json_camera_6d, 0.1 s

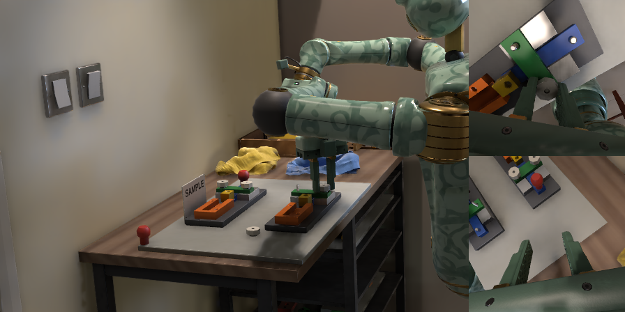R 139 -83 2039, -38 91 -19, -67 -13 73, 42. L 207 68 1809, 8 97 22, 94 -14 31, 26. Base. Camera 1394, -7 -97 -22
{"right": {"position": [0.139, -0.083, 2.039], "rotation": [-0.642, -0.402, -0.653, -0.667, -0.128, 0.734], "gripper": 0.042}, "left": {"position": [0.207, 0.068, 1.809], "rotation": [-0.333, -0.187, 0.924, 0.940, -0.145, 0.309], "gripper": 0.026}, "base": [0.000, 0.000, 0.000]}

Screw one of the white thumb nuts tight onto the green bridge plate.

{"right": {"position": [0.139, -0.083, 2.039], "rotation": [-0.642, -0.402, -0.653, -0.667, -0.128, 0.734], "gripper": 0.042}, "left": {"position": [0.207, 0.068, 1.807], "rotation": [0.155, -0.240, 0.958, 0.985, -0.036, -0.169], "gripper": 0.018}, "base": [0.000, 0.000, 0.000]}
